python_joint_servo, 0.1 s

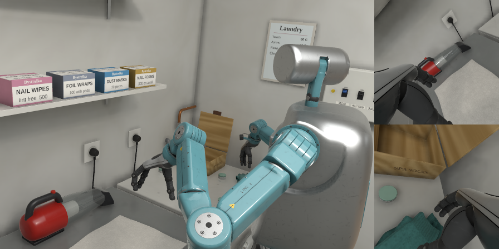R joints -1 33 29 102 21 -95 33, 337 -545 81, -17 22 -96, 56 -78 -28, 71, tips 15 3 124, 21 90 125, 4 89 125. L joints 33 58 -20 138 49 -96 49, 402 279 261, -1 -1 -100, -100 0 1, 96, tips 15 12 123, 21 -106 124, 4 -106 125. Torso joints 409. Base. Camera -49 1088 744, 40 -87 -28, -90 -43 9
right.servo_j([-0.011, 0.582, 0.514, 1.785, 0.369, -1.662, 0.574])
right.gripper.move(0.071)
right.move_thumb(0.015, 0.003, 0.124)
right.move_index(0.021, 0.090, 0.125)
right.move_middle(0.004, 0.089, 0.125)
left.servo_j([0.572, 1.018, -0.344, 2.408, 0.861, -1.684, 0.860])
left.gripper.move(0.096)
left.move_thumb(0.015, 0.012, 0.123)
left.move_index(0.021, -0.106, 0.124)
left.move_middle(0.004, -0.106, 0.125)
torso.move(0.409)
base.move(0.000, 0.000, 0.000)

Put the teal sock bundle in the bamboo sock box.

right.servo_j([-0.119, 0.503, 0.514, 1.985, 0.237, -1.626, 0.670])
left.servo_j([0.573, 1.017, -0.345, 2.408, 0.861, -1.685, 0.860])
